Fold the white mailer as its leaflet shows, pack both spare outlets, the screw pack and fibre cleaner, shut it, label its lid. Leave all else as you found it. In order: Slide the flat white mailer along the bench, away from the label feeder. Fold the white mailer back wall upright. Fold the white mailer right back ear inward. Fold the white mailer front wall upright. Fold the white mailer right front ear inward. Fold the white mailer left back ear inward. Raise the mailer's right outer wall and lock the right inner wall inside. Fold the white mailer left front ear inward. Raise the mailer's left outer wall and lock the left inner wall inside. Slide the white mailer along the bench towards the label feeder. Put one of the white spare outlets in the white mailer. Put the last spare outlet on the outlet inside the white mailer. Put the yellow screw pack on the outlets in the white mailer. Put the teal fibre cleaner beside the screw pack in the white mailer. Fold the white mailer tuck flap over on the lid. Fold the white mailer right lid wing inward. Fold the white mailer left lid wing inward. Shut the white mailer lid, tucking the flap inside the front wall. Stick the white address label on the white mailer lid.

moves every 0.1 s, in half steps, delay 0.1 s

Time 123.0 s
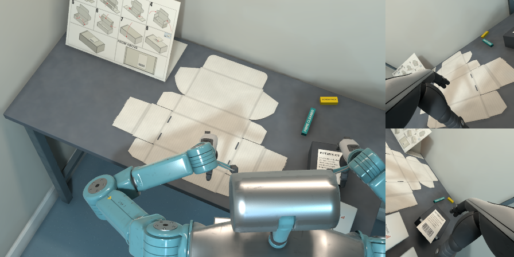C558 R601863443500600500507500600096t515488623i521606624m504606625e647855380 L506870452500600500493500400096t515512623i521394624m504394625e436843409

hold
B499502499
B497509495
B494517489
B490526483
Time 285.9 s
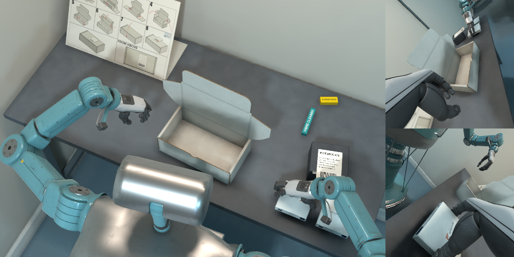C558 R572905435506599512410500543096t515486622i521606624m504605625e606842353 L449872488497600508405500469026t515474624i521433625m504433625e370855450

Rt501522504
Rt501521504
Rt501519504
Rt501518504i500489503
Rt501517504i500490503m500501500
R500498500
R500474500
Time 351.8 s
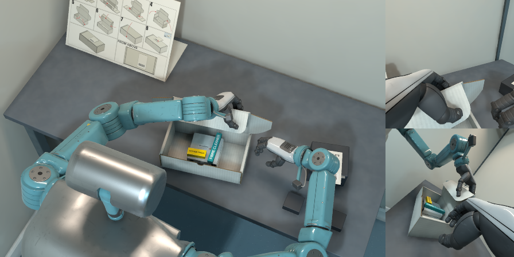C558 R548885461463592516437463568030t515524625i521569625m504569625e566862372 L528867486546588488474500403036t516481624i521431625m504428625e431853475

Lt499495500i500503500m500503500
hold
Lm500502500
hold
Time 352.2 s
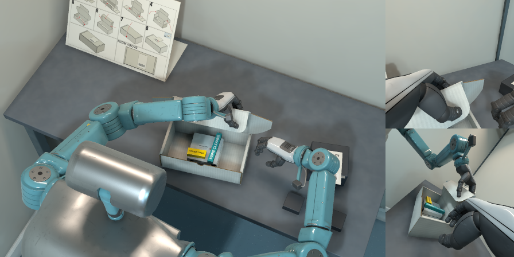C558 R548885461463592516437463568030t515524625i521569625m504569625e566862372 L528867486546588488474500403031t516478624i521433625m504432625e431853475

Lt500496499
R501500502499502503500 L502502504498500501500t500497500
R506496504496512511500 L499500498495500502500t500499500i500501500
R511492506494524520500 L499496492495500502500t500501500i500499500m500499500
R516488506491528524500e506500478 L498490490496500502500t500502500i500498500m500498500
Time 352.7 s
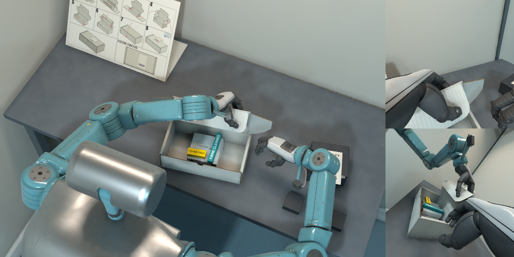C558 R549885462461591516440462570030t515524625i521569625m504569625e566862372 L527867486545588486474498403031t516479624i521433625m504432625e431853475

R516488506491530524500e506498478 L499486492t500502500i500498500m500498500
R514488507491530524500e504502479 L499482494t500501500i500498500m500498500
R513490505492528526500e503504477 L499476492t500503500i500493500m500493500
R511490506492528526500 L499470492t500502500i500492500m500493500
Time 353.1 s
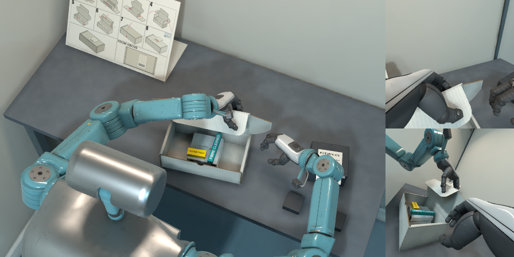C558 R551882463449584520464458584030t515524625i521569625m504569625e567862367 L527865484545588485474496403040t516484625i521429625m504428626e432852475

R513490505493528523500 L499462492i500493499m500494499
R513490505493530523500 L499446492t499501500i500498500m500499500e510464502
R513490505491530524500 L490434491501502502500t499494500i500504500m500504500e505456507
R511490506492528526500 L459434487506514504500t499488499i500511500m500511500e473454523
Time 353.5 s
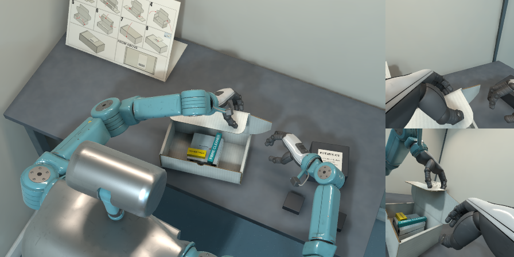C558 R554879464440575527490459591030t515524625i521569625m504569625e568863362 L527856482545588485474496403050t516486625i521421625m504421625e434847476

R511490506492528526500 L428444479511526504500t500487500i500512500m500512500e433448542
R511488506491528524500 L410466465509530505500t500489500i500510500m500511500e416462543
R511490504491528524500 L406492450508532508500t501494499i500503499m500502499e422490532
R512490503491530524500 L408512444508532508500t500500499i500501500m500502500e429512522
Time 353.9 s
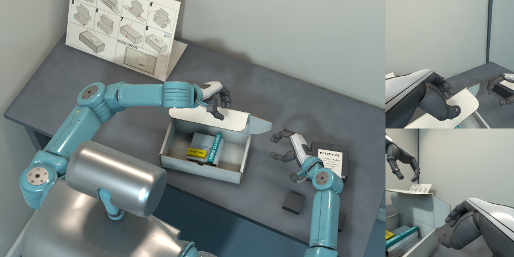C558 R556877466434567535513465593030t515524625i521569625m504569625e569862358 L516845479541590485463501407028t515475624i521432625m504432625e423837482

R511490504491530524500 L412526444508528508500t500500499e433524516
R510488507493528525500 L420548452506520508500t501491498i500506499m500504499e439532511
R511490506493528525500 L431572462505512511500t500500501i500501500m500502500e448538505
R511492504491528524500 L449590479502504514500t500499500i500502500e459544501
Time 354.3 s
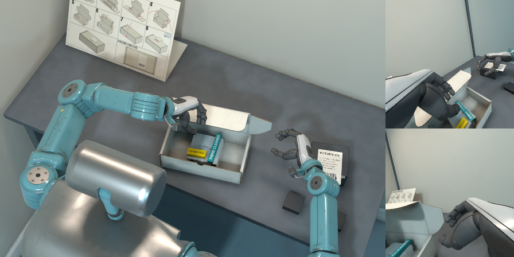C558 R558874467431556546541477588030t515524625i521569625m504569625e570859353 L495850466533593483444505418019t515470623i521436625m504436625e409842486

R511488504492526521500 L464598492498496516500t500492498i500506498m500504499e471544493
R505492502495516513500 L474604500496490517500t500499500i499500500m500501500e481544491
R503498501498506505500 L482606504495486518500t500493498i500503499m500502499
L491608508493482518500t499505502i500496502m500497501
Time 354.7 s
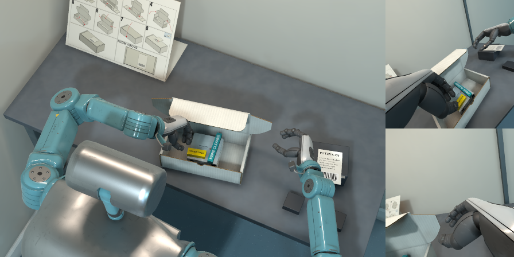C558 R560872469433549555558489581030t515524625i521569625m504569625e572854350 L486870464523596483445499417009t516464622i521441624m504439624e402851485

L496598511494482516500
L498560505498488510500m500498501
L499520503
hold
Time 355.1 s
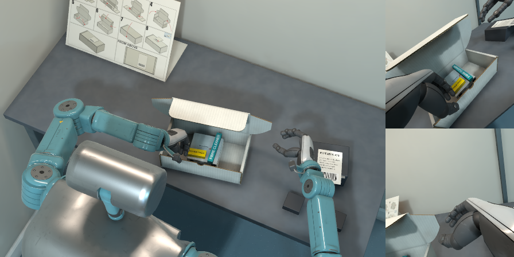C558 R560872469433549555559489580030t515524625i521569625m504569625e572854350 L484889465514597481455490411016t515468624i521437625m504437625e402860483

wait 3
L499498498
L499496498
hold
hold
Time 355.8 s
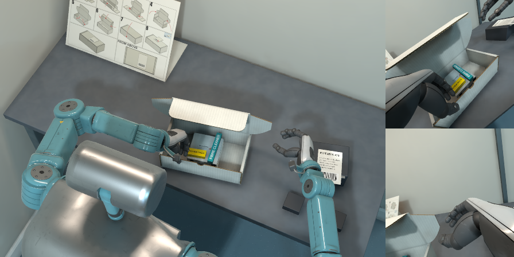C558 R560872469433549555558489580030t515524625i521569625m504569625e572854350 L484889465514597482455490411017t515469624i521437626m504437625e402860483

L500504500t500499500i500501500m500501500
L499522498500498500500i500502500m500502500
L499540498498496501500t500497500i500504500m500503500
L500542500500496500500t500495500i500506500m500505500
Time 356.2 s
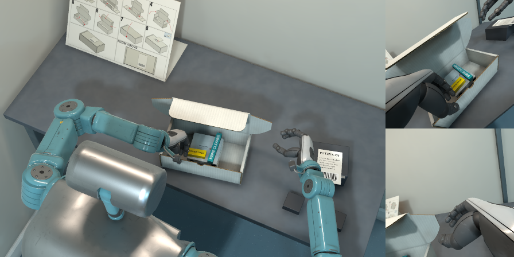C558 R560872469433549555558489580030t515524625i521569625m504569625e572854350 L484890465514597482456490411016t515469624i521437626m504437625e402860482

L501534502500496500500t500495500i500506500m500505500
L500518500t500495500i500506500m500505500
L500506500500498500500t500495500i500507500m500506500
L499502498t500495500i500501499m500506500
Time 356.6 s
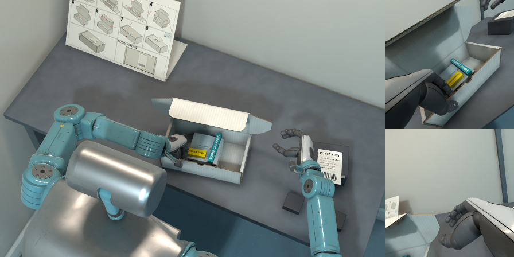C558 R560872469433549555558489580030t515524625i521569625m504569625e572854350 L484897465515597482458489410005t515463624i521444626m504443626e401864481

Lt500498500i500502499m500503500
Lt501491496i499510496m500502498
L498502501t502482492i499517494m501505496e497492503
L495500509500506500500t503475488i498521491m501507495
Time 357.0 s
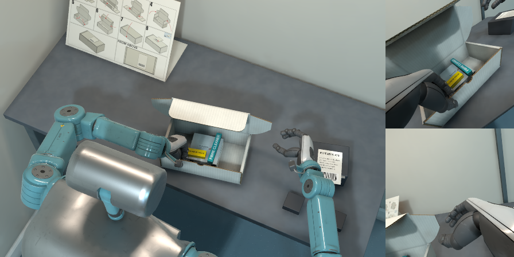C558 R560872469433549555558489580030t515524625i521569625m504569625e572854350 L484898465515597482459490410000t515461625i521445626m504447626e401864481

L493498518500510500500
L492498527500514500500m500505498
L489498531500516500500
L490498533500518500500
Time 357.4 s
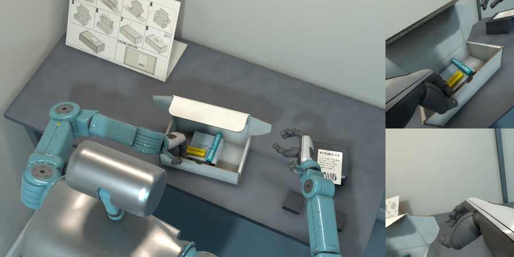C558 R560872469433549555558489580030t515524625i521569625m504569625e572854350 L483898468513597481453489412000t516460624i522447626m505449624e397862482

L490500533500518500500
L491500530500516500500
L493500523500512500500
L497510512500504500500
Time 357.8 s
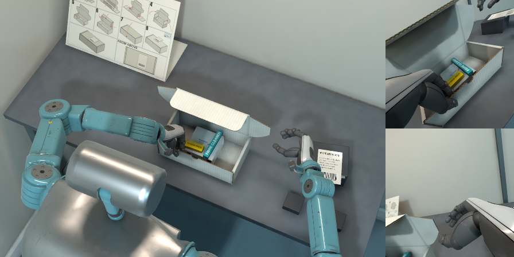C558 R560872469433549555558489580030t515524625i521569625m504569625e572854350 L481898474511597480444489418000t516460624i522447626m504449624e390860483

L497518503500496500500
R500500500 L498520501
hold
hold
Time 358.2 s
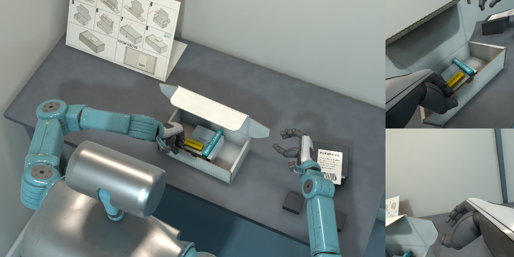C558 R560872468433549555558489580030t515524625i521569625m504569625e572854350 L480898477512597480442491419000t516460624i522448626m504449624e389860482

hold
R488502512500502500500t500504500i500498500m500497500
R473502523501504502500t500506500i500495500m500495500
R466500528501504502500t500506500m500495500
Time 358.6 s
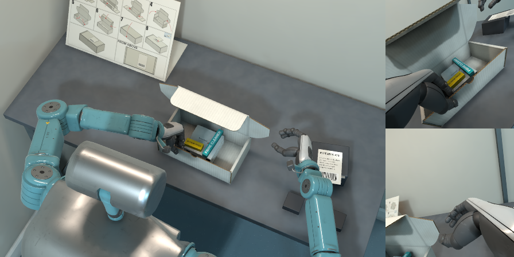C558 R559872469433549556559489580029t515525625i521569625m504568625e572854351 L480898477512597480442491419000t516461624i522448626m504449624e389860482

R466500528502506499500t500505500i500495500m500495500
R459502527500508500500t500505500i500495500m500495500
R457500526501510502500t500505500i500495500m500495500
R472500516501508502500t500505500i500495500m500494500 Lt501475489m500503499
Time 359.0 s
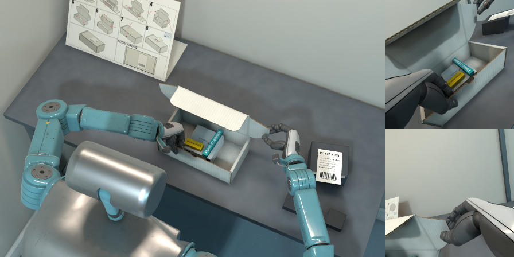C558 R551872475435548559562489577016t515532625i521563625m504562626e572855355 L480898477512597480442491419000t516461624i522448626m504449624e389860482

Rt500505500i500495500m500494500
R501500502500502500500t500505500i500495500m500494500
R498502501500504500500t500505500i500495500m500499500
R490504493501514502500t500505500i500494500m500501499
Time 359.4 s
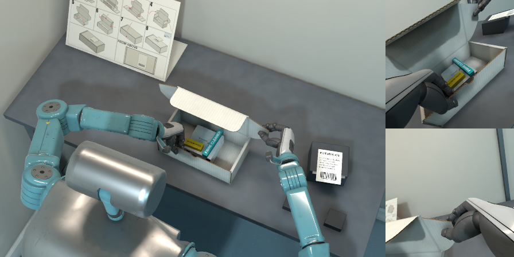C558 R548872477438548562566489575003t515538625i521556626m504555626e571858357 L480898477512597480442491419000t516461624i522448626m504449624e389860482

R484506483502528504500t500505498i500497499m501496498
R480506480502538504500t501513495i499491496m501491497e471562484
R479506481502540504500t503522490i499486493m501487495e465564496
R473504483502540504500t503525488i499485492e460566509
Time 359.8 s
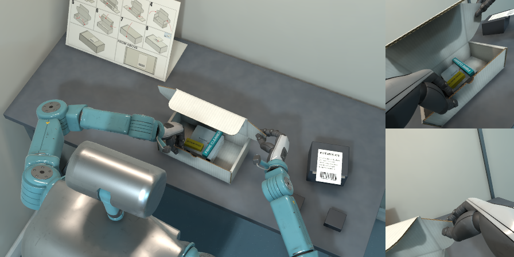C558 R546872474448546572578490562000t515540624i521553625m504556626e567867354 L480898477512597480442491419000t516461624i522448626m504449624e389860482

R469504485502540505500t503518492i499489495m500491496e456566519
R465500485502540505500t501506498i499496499m500497499 Lt502475489m501505497
R459498485502538505500t500499500i499501500m500501500
R456498489503532503500t500498500i499501500m500502500
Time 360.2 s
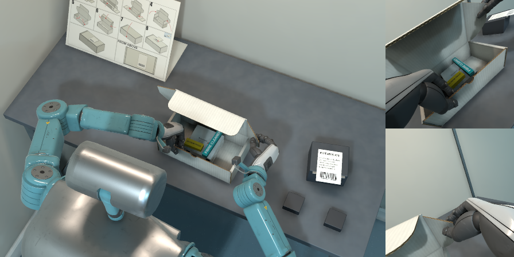C558 R540873470473544586594492533000t514541624i521554625m504556626e558880357 L480898477512597480442490419000t516461624i522448626m505449624e389860482

R454502494502526504500t500497500i500501499m500502499
R456502500501520502500t500497500i500501499m500502499
R456502504501514502500t500494500i500503499m500505499
R459502507500510500500t501489500i500509499m500510500
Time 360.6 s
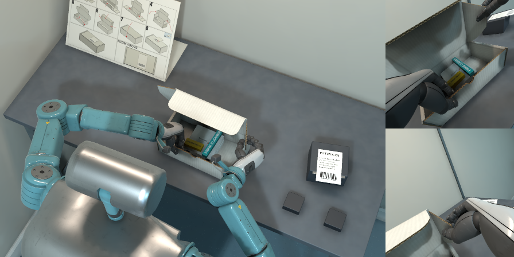C558 R532873468489542590599493515007t514538624i521560626m504559626e547890366 L480898477512597480442491419000t516461624i522448626m505449623e389860482

R460502509500506500500t501488500i500510499m500509500e471510533
R462502512i500508499e478506529
R467502514i500503499e481504526
R481502511i500499499
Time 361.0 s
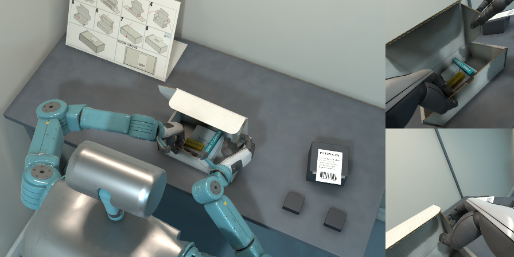C558 R525873470493541591599493511030t515526624i521574625m504569626e540893373 L480898477512597480442491419000t516461624i522448626m505449623e389860482

Ri500497500
Ri500495500
Ri500493500
Ri500492500
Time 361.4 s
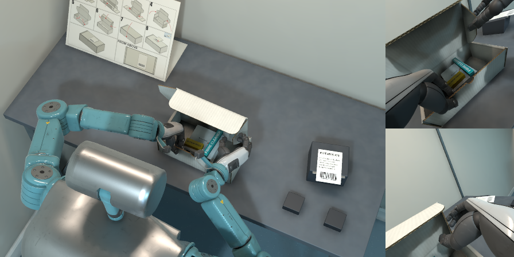C558 R523873471492541591599493511032t515525624i521574625m504569625e539893375 L480898477512597480442491419000t516461624i522448626m505449623e389860482

Ri500492499
Ri500493499
Ri500494499
hold
